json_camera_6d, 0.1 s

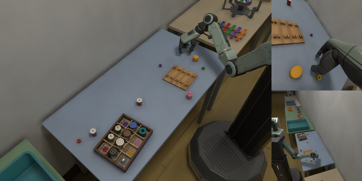R 346 -270 1483, 3 64 77, -100 4 0, 22, tips 19 28 149, 20 85 150, 8 52 89, -13 49 80. Base. Camera 1025, -4 -64 -77
{"arm": {"position": [0.346, -0.270, 1.483], "rotation": [0.027, 0.766, -0.643, -0.999, 0.039, 0.004], "gripper": 0.022, "thumb": [0.019, 0.028, 0.149], "index": [0.020, 0.085, 0.150], "middle": [0.008, 0.052, 0.089], "ring": [-0.013, 0.049, 0.080]}, "base": [0.000, 0.000, 0.000]}

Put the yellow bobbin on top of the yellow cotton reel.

{"arm": {"position": [0.373, -0.297, 1.508], "rotation": [0.019, 0.771, -0.637, -0.999, 0.035, 0.012], "gripper": 0.022, "thumb": [0.019, 0.028, 0.149], "index": [0.020, 0.085, 0.150], "middle": [0.008, 0.052, 0.089], "ring": [-0.013, 0.049, 0.079]}, "base": [0.000, 0.000, 0.000]}
